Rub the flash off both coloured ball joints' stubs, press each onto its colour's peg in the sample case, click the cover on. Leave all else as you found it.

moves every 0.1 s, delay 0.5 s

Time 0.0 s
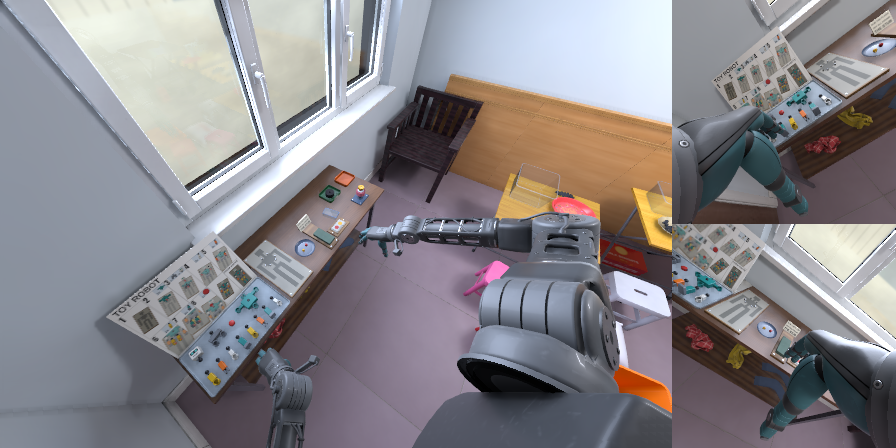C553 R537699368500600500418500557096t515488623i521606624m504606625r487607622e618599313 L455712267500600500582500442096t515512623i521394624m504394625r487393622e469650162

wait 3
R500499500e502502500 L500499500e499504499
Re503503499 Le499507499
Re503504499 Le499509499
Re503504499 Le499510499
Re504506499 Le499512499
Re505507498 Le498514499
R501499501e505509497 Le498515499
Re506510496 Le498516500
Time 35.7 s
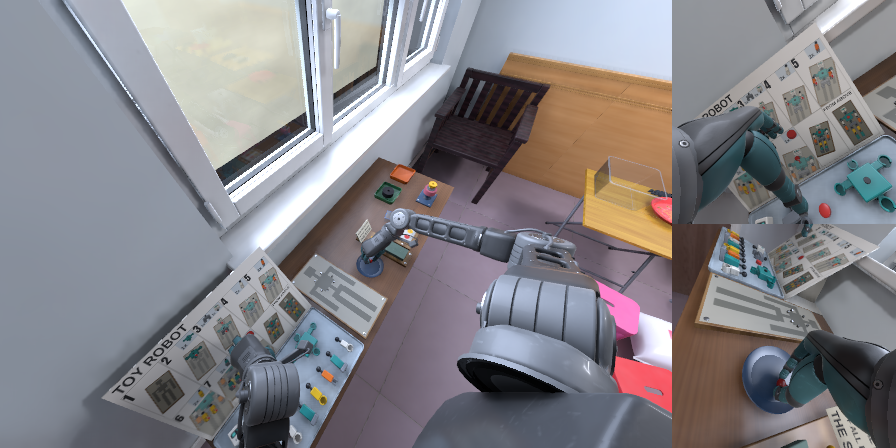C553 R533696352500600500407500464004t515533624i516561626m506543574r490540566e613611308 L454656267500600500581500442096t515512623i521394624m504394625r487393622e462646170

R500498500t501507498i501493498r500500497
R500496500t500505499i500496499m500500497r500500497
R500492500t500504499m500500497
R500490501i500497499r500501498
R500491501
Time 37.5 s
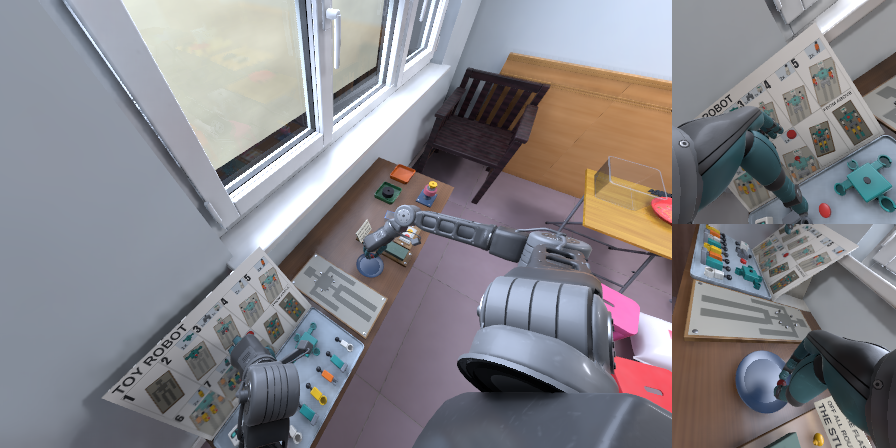C553 R534689354500600500401500484002t515534624i516560625m507543569r490541560e619606304 L454656267500600500581500442096t515512623i521394624m504394625r487393622e462646170

R502500508500534500500i501494499m500501498e494534466
R502501508500533500500t501507498i501493498m500500498r500501498
R502501508500533499500m500500498r500501498
R503500508501534499500t501507498i501492498m500500498
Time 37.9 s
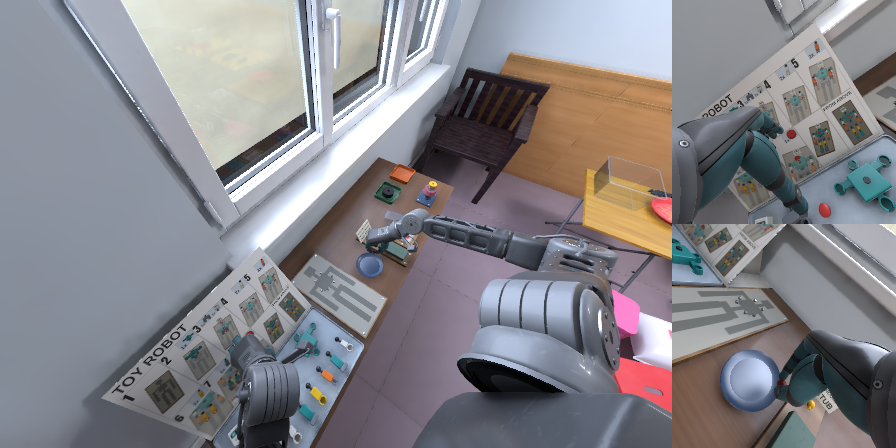C553 R536687358500600500405500532002t515534624i516560625m507543569r490541560e623606298 L454656267500600500581500442096t515512623i521394624m504394625r487393622e462646170

R503500508501534499500i501493498
R502500507500533499500
R502501508500533499500
R502501508500533499500
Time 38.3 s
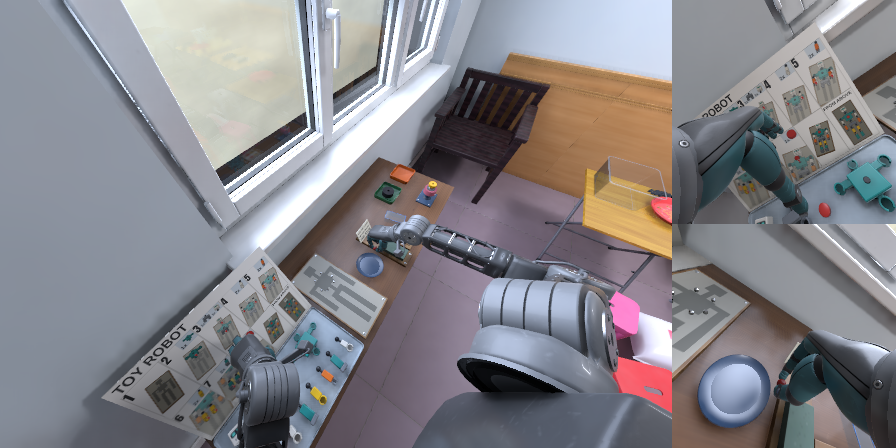C553 R537687362500600499437501577002t515535624i516559625m507544566r490542559e618621283 L454656267500600500581500442096t515512623i521394624m504394625r487393622e462646170

R502501508500533499500
R502501508500533499500
R503503509500532499500e461516504
R504506511500529499500e465511509
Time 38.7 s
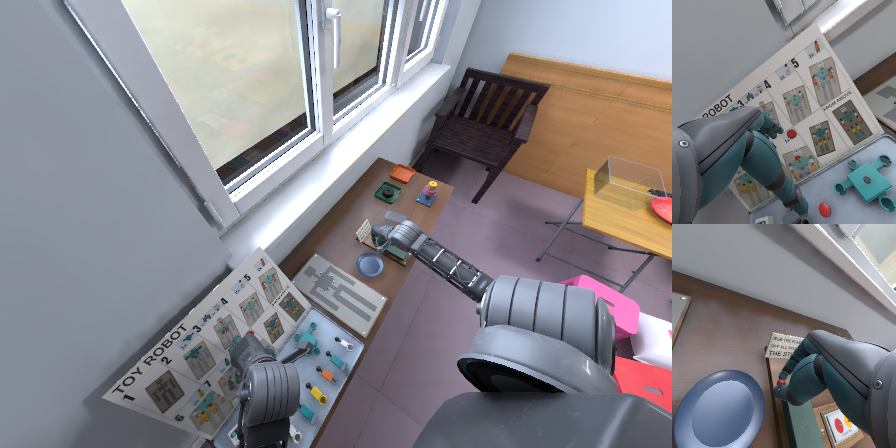C553 R539687366500600500475500597002t515535624i516559626m507544565r490542558e604636273 L454656267500600500581500442096t515512623i521394624m504394625r487393622e462646170

R504509513500525499500e474506515
R503508511499519499500t501506498i501494498e483503515
R503506508500512499500i501495499
R502504504500505500500t501504499i500496499m500500501r500500501
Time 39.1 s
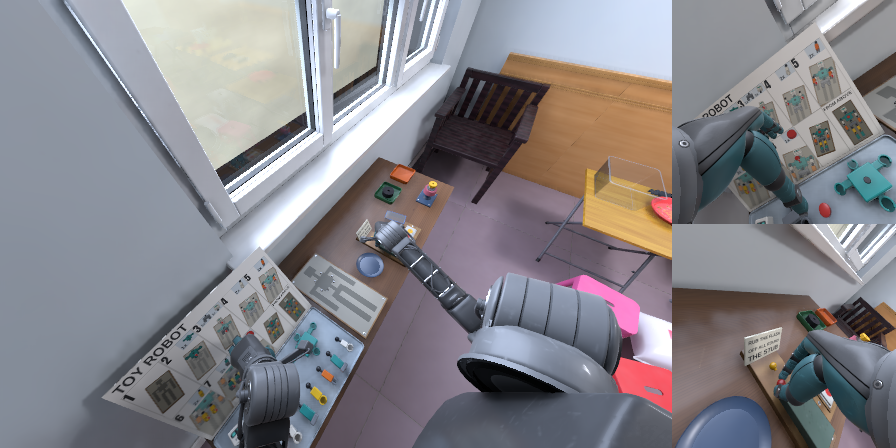C553 R540687369500600500524500597002t515535624i516559625m507544565r490542558e586645271 L454656267500600500581500442096t515512623i521394624m504394625r487393622e462646170

Rm500500502r500499502
R500500500500500500500
Rm500500502
hold
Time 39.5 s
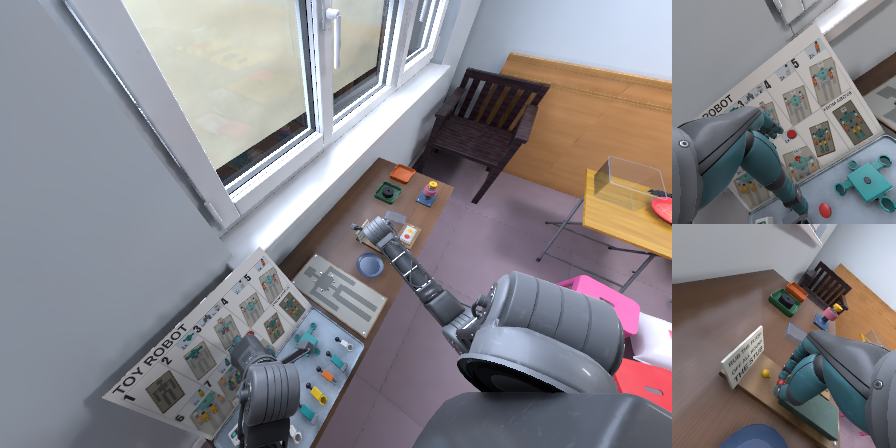C553 R542690375500600500556500583002t515535624i516559626m507544565r490542558e578647276 L454657267500600500581500442096t515512623i521394624m504394625r487393622e462647170

hold
hold
R500501500
R501503501
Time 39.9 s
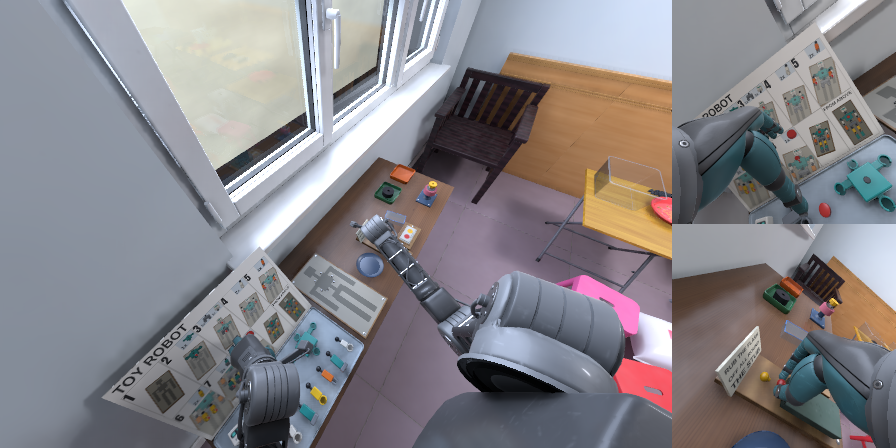C553 R542691375500600500557500582003t516534624i516560626m507544567r490541560e577647277 L454657267500600500581500442096t515512623i521394624m504394625r487393622e462646170

R501504500
R501505500
R501505500
R501504500
hold
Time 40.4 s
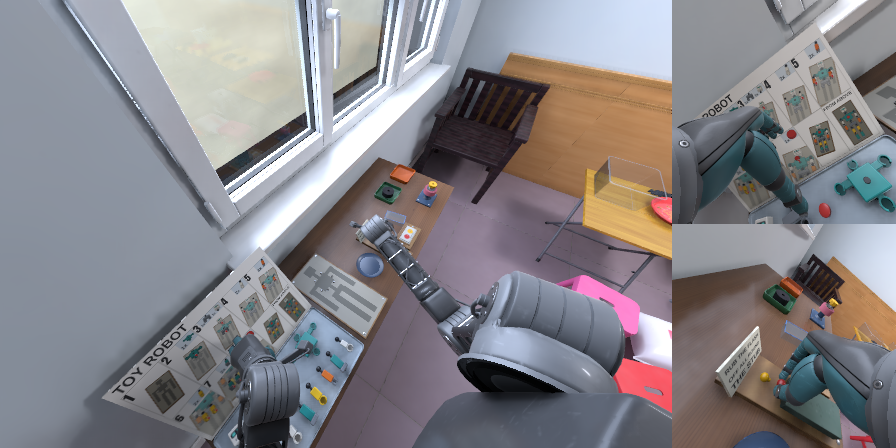C553 R542691375500600500557500582003t516534624i516560626m507544568r490541560e577647277 L454657267500600500581500442096t515512623i521394624m504394625r487393622e462646170

R500501499
R500501499
hold
Rt499505499
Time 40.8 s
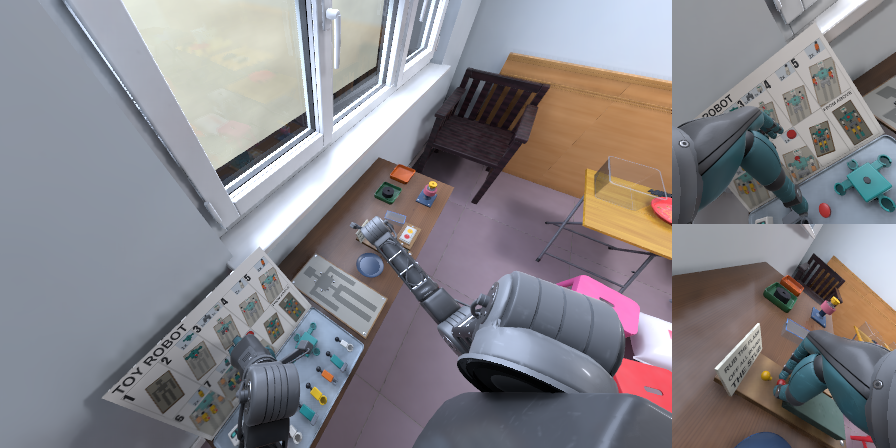C553 R543693375500600500557500582003t516534624i516560626m507544568r490541560e577648276 L454657267500600500581500442096t515512623i521394624m504394625r487393622e462646170

hold
hold
R500501500
R500502500
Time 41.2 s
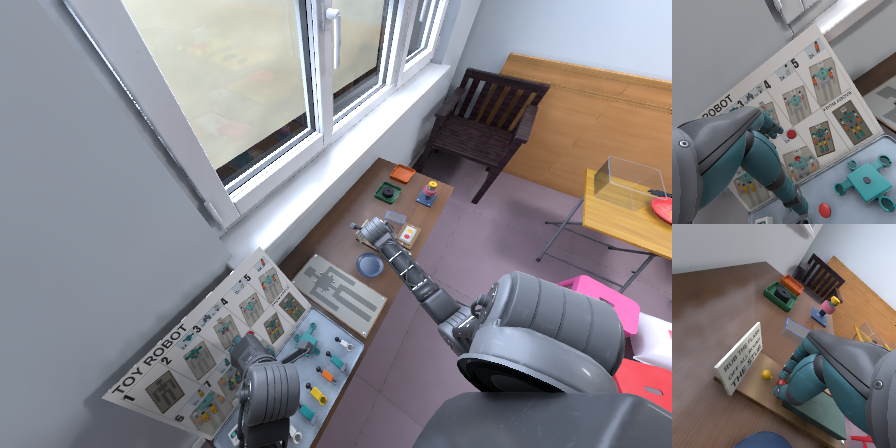C553 R543694375500600500557500582003t516534624i516559626m507544568r490541560e578648276 L454657267500600500581500442096t515512623i521394624m504394625r487393622e462646170

Rt501505498i501495498
Rt501507498i501494498
Rt501508498i501493498m500500499r500501499
Ri501492498m500500498r500501498
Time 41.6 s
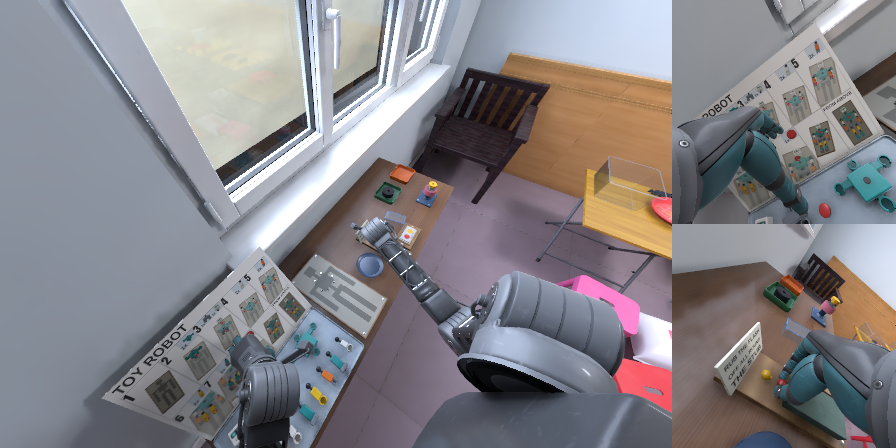C553 R543694375500600500557500582002t515534624i516559626m507544568r490541560e578648276 L454657267500600500581500442096t515512623i521394624m504394625r487393622e462646170

Rt501509497i501491497m500500497
Rt501510497i501490497r500501498
R499501499499500499500m499500497r500501498
R496500498495498494500
R494500497492496489500
R493500496490495487500
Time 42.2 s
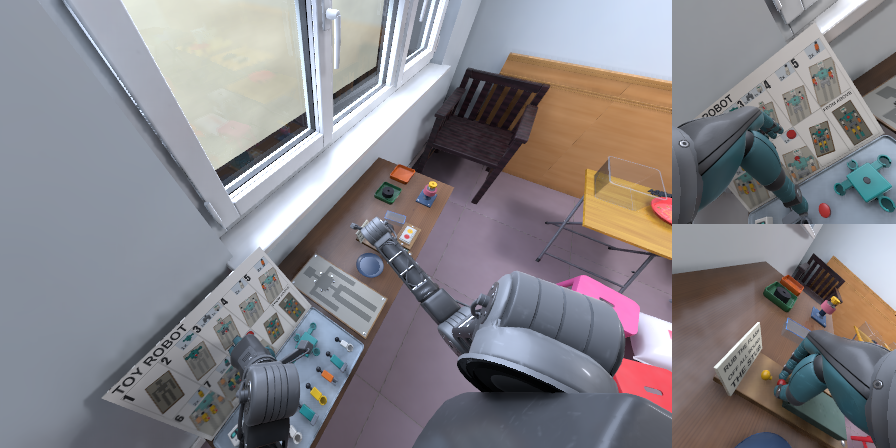C553 R543694375500600500557500582002t515535624i516559625m507545566r490542558e577648276 L454657267500600500581500442096t515512623i521394624m504394625r487393622e462646170

R495500497491496488500t501507498i501493498
R501500502494498493500t501504499i501496499m500500501r500499501
R508501508498499498500m500500503r500499502
R511501511r500499503
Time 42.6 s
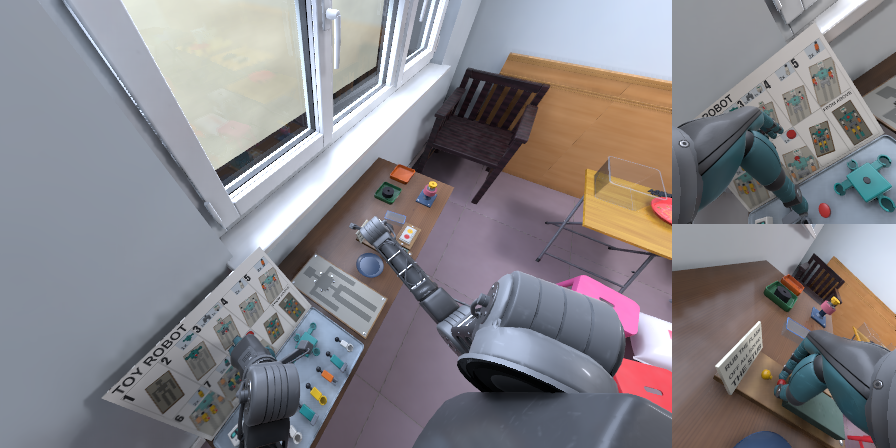C553 R542694374509599494555500583002t515535624i516559626m506545563r490543556e576647280 L454657267500600500581500442096t515512623i521394624m504394625r487393622e462646170

R510501510t500506499m500500503
R502501502t501508498i500496499
R495501492t500509497i500495498m501500500
R491501485t501509497i501493498m500500499r500500499
